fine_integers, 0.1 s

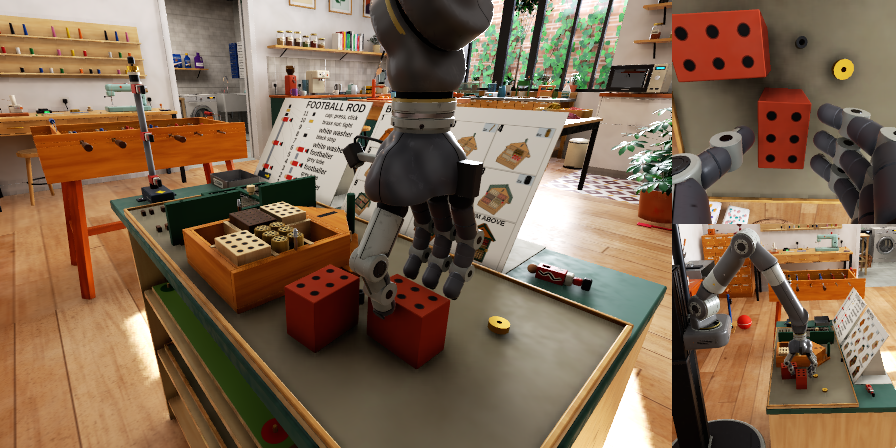R 506 -138 94, 2 0 -100, 99 -10 2, 61, tips 0 -43 176, 30 42 178, 0 41 178, -30 41 178. Camera 186 -328 309, 67 65 -36, 69 -72 0
50565,-13838,9401,23219,20965,307,6070,0,-4262,17580,3034,4166,17808,0,4138,17824,-3034,4144,17825

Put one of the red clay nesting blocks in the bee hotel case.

50576,-13848,8790,23244,20807,288,6100,0,-4360,17579,3034,4138,17801,0,4103,17818,-3034,4109,17818
